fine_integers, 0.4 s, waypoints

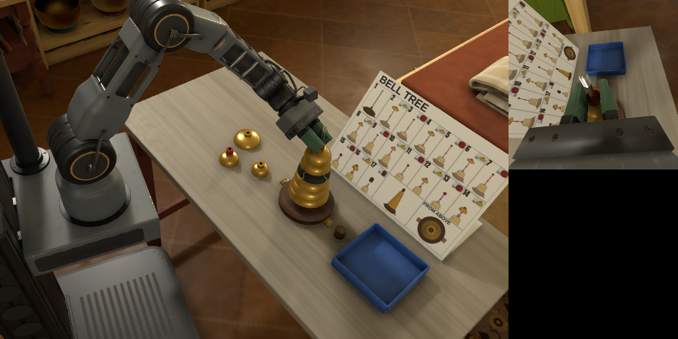R 575 -108 969, 38 -82 -42, -91 -42 0, 21. Base. Camera 54 -736 1734, 33 58 -74, 91 -41 8
57528,-10804,96883,18990,-12033,12080,2095,0,0,0

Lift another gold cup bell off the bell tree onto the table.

57630,-10034,110026,18984,-12035,12096,1191,1,-1,1
